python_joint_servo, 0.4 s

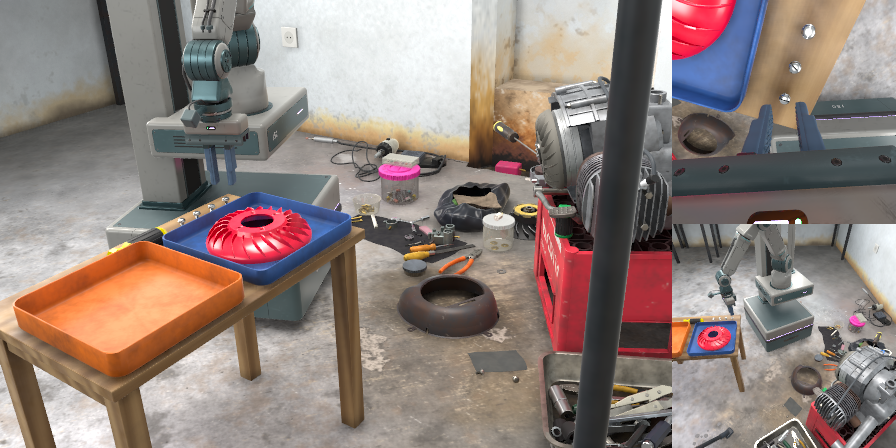R joints 52 31 -26 118 22 36 -4, 190 -416 479, 0 1 -100, -100 -2 0, 23. Torso joints 106. Base. Camera 746 -1589 952, -25 87 -42, 97 25 -6
arm.servo_j([0.899, 0.536, -0.450, 2.063, 0.388, 0.636, -0.067])
arm.gripper.move(0.023)
torso.move(0.106)
base.move(0.000, 0.000, 0.000)

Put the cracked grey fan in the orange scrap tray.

arm.servo_j([0.915, 0.413, -0.391, 2.104, 0.531, 0.779, -0.034])
arm.gripper.move(0.099)
